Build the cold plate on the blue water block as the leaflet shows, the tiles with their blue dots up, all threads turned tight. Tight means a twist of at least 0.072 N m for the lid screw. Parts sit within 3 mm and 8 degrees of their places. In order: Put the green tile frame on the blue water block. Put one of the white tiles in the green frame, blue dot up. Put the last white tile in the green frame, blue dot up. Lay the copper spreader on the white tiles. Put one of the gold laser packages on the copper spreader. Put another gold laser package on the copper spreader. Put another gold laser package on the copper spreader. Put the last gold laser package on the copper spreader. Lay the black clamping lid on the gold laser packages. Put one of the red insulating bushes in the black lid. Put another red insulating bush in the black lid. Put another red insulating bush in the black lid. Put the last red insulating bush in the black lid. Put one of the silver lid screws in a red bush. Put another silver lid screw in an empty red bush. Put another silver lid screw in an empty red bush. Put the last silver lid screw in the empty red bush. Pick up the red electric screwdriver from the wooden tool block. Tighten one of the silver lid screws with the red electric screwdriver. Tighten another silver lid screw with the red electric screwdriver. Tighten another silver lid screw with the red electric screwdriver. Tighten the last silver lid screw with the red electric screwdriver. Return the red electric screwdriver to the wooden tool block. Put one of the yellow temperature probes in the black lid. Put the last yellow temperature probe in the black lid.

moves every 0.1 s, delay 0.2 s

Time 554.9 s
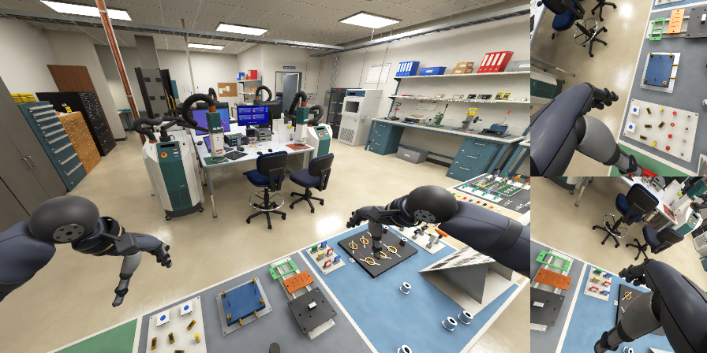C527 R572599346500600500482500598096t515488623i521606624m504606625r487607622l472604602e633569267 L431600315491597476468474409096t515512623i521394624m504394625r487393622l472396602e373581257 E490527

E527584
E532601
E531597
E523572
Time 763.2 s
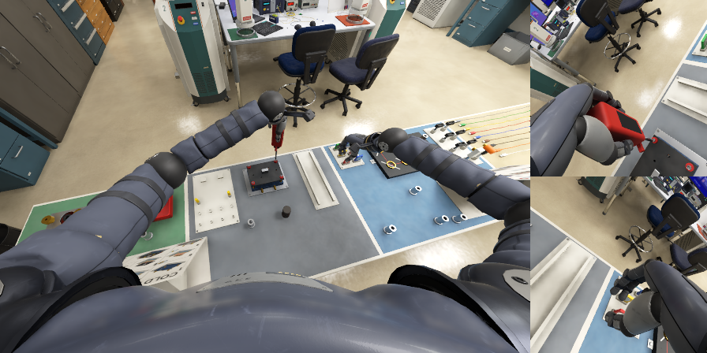C558 R585646365500600500475500597024t515527625i524567626m506566625r490540566l478539560e626578272 L515624373501600499476499403036t514479624i522428625m504428626r487430621l472433609e440591309 E500559

hold
L499505499
hold
hold
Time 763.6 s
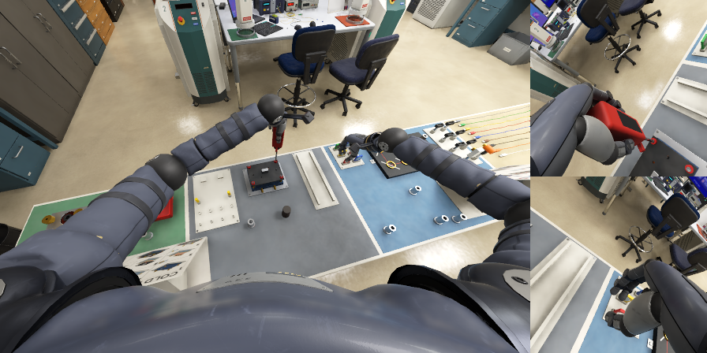C558 R585646365500600500475500597024t515527625i524567626m506566625r490540566l478539560e626578272 L515625373501600499476500403036t516479624i522428625m504429625r487431620l472433609e440592309 E500559

L499505500t500469490r501505499
hold
L499506500499501500500
L499507500
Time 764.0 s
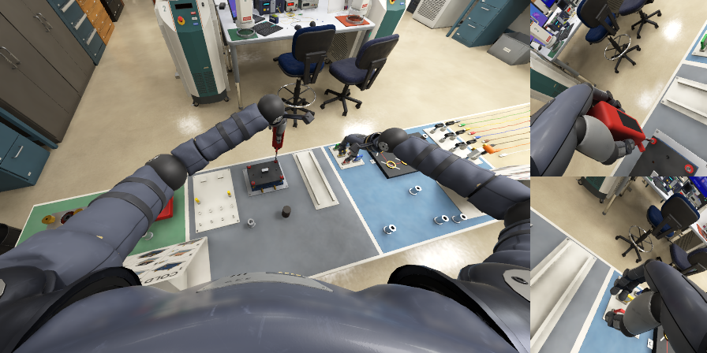C558 R585646365500600500475500597024t515527625i524567626m506566625r490540566l478539560e626578272 L515625373501600500476500403036t516479624i522428625m504429625r487431620l472433609e440592309 E500559

L499506500500502501500
L499507499
L499507500499502500500
L498507500
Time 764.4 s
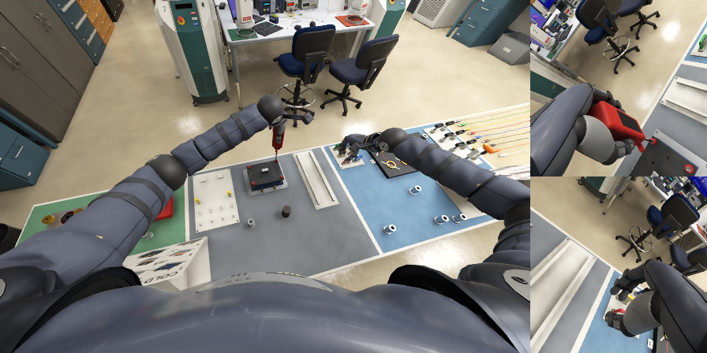C558 R585646365500600500475500597024t515527625i524567626m506566625r490540566l478539560e626578272 L515625373501600500474500404036t516479624i522428625m504429625r488431620l472433609e440592309 E500559

L498508500499501501500
L499508500499502501500
hold
L498508500499502500500
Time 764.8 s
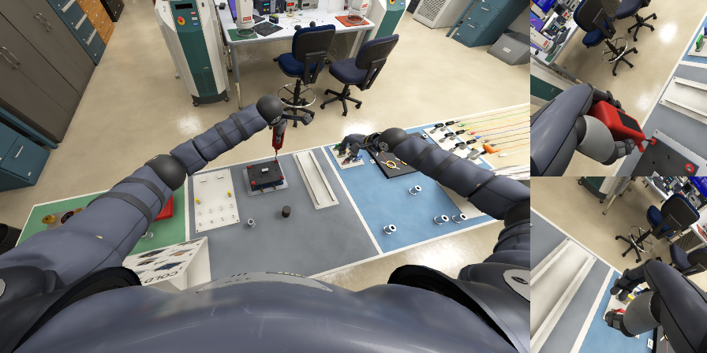C558 R585645365500600500475500597024t515527625i524567626m506566625r490540566l478539560e626578272 L516625373501600500471500404036t516479624i522428625m504429625r488431620l472433609e440592309 E500559

hold
L498508500499502501500
hold
L498508500499501500500
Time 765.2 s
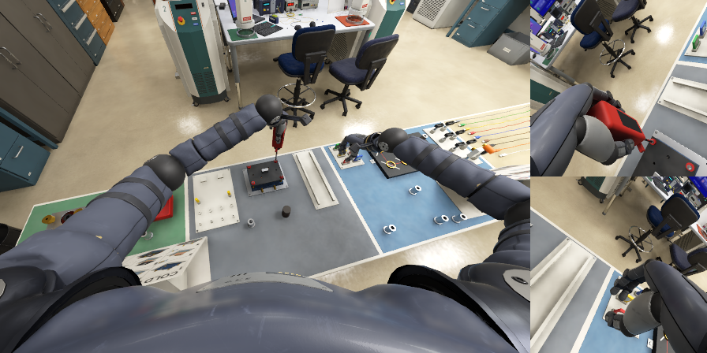C558 R585645365500600500475500597024t515527625i524567626m506566625r490540566l478539560e626578272 L516625373501600500469500405036t516479624i522428625m504429625r488431620l472433609e439592309 E500559

L498508499499502500500
hold
L498508500499502501500
L499508500
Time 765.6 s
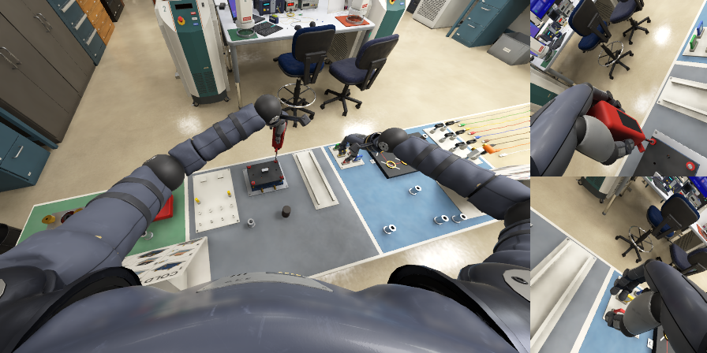C558 R585645365500600500475500597024t515527625i524567626m506566625r490540566l478539560e626578272 L515626373501600500466500406036t516479624i522428625m504429625r488431620l472433609e438592309 E500559

L499508500499502500500
Lt499469490i499517495r501506499
L498508500499501501500
L498508499499502501500
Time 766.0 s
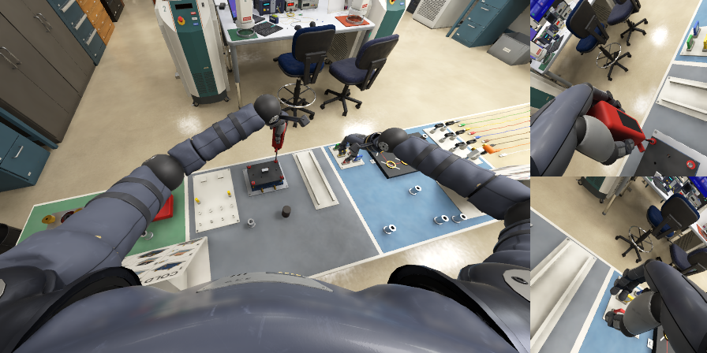C558 R585645365500600500475500597024t515527625i524567626m506566625r490540566l478539560e626578272 L515626373501600500464500407036t516479624i522428625m504429625r488431620l472433609e438592309 E500559

hold
L499508500499502500500
hold
L498508500499502501500
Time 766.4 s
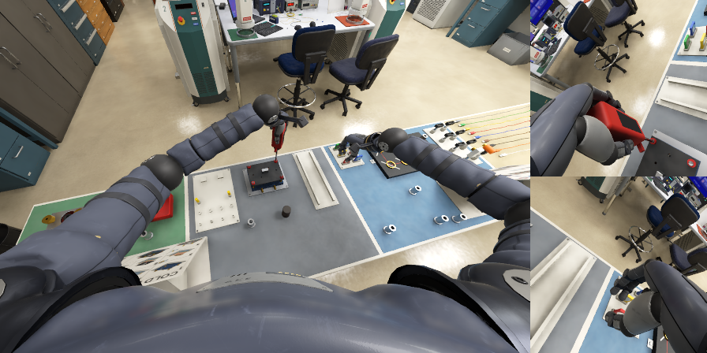C558 R585645365500600500475500597024t515527625i524567626m506566625r490540566l478539560e626578272 L515626373501600500462500408036t515480624i522428625m504429625r488431621l472433609e438592309 E500559

hold
L498507500499501500500
L499507500499502500500
hold
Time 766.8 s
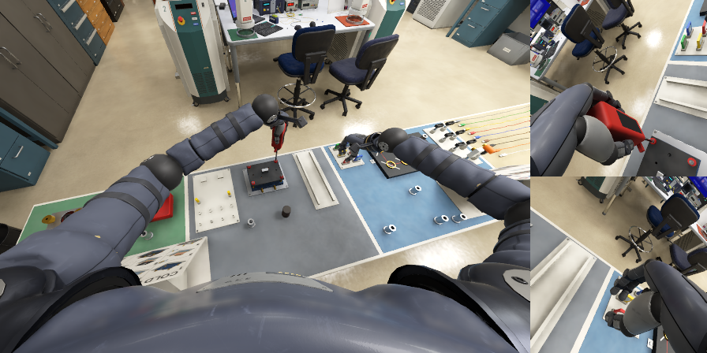C558 R585645365500600500475500597024t515527625i524567626m506566625r490540566l478539560e626578272 L515626373501600500459500409036t515480624i522428625m504429625r488431621l472433609e437592309 E500559

L499507499499502500500
hold
L499507500499502501500
hold
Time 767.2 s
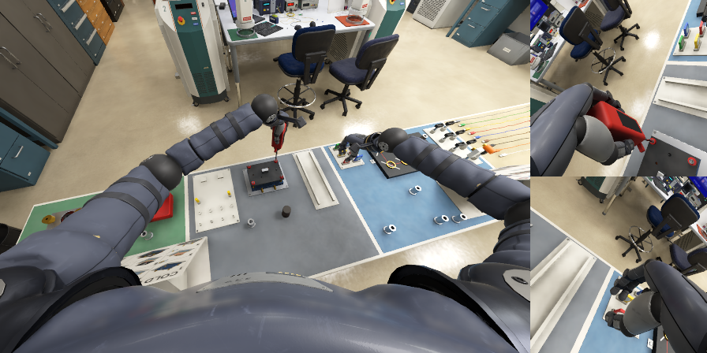C558 R585645365500600500475500597024t515527625i524567626m506566625r490540566l478539560e626578272 L515626373501600499457500410036t517480624i521428625m504429625r488432621l472433609e437592309 E500559

L500508499499503500500t492469490i500519495m500505499r501504499
L501500501500500500500i501520495r499500501
Lt485469490i502521495r499500501
hold
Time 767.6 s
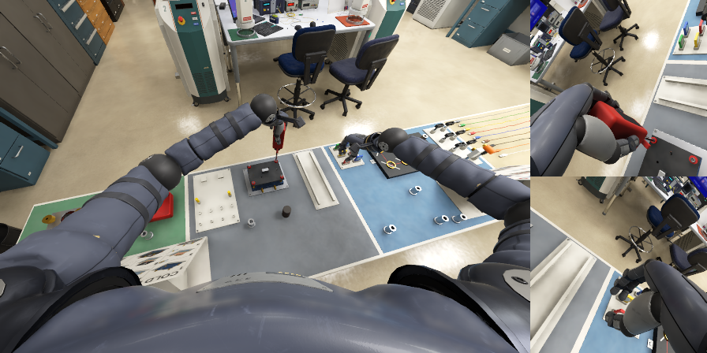C558 R585645365500600500475500597024t515527625i524567626m506566625r490540566l478539560e627578272 L515626373501600499457500410034t526478624i518426625m503432625r489437619l472433609e437592309 E500559

Lt483469490m501504499r500502500
hold
Lt482470489i503522495r500502500
L501500500500497500500t481470489r500501500
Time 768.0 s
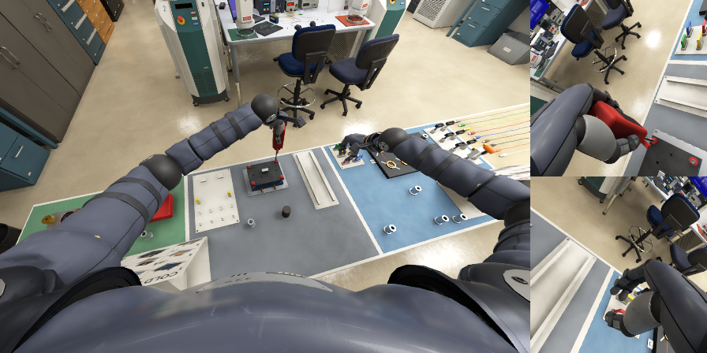C558 R585645365500600500475500597024t515527625i524567626m506566625r490540566l478539560e626578272 L515626373500600500459500409035t525478624i518426625m503431625r488437621l472433609e437592309 E500559

L501500501500490500500
L501501501500486500500
L500501501500485500500
L499501501500485500500t486469489i501519495r501505498
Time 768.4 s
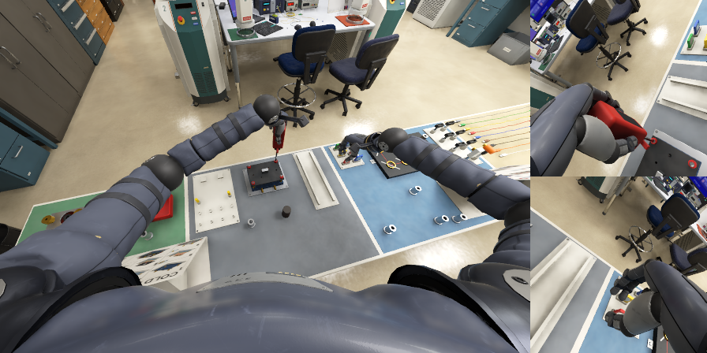C558 R585645365500600500475500597024t515527625i524567626m506566625r490540566l478539560e626578272 L515626373501600500470500405036t520479624i520427626m504430625r487435621l472433609e440592309 E500559

L499501502499486500500
L498501501499485500500
L498500501500485500500i500516496
L499500500500489500500t497469490i500514496r501509497
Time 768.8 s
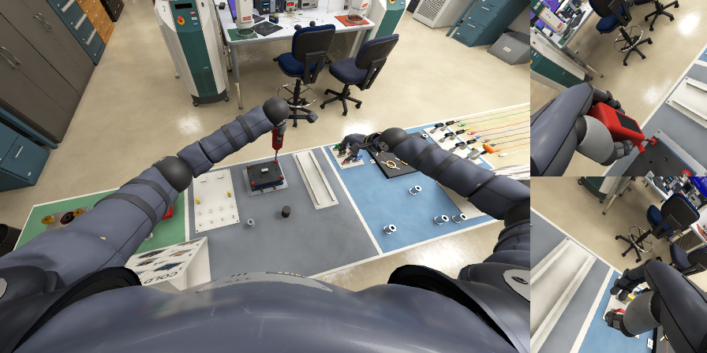C558 R585646365500600500475500597024t515527625i524567626m506566625r490540566l478539560e626578272 L515626374501600499494499400036t511480624i522429625m504429626r488430622l472433609e445593308 E500559

L500499500500493500500
L500496500t503469491i500512497m500508498r500510497
L500492500500499500500
L500488500t505468491r500509497
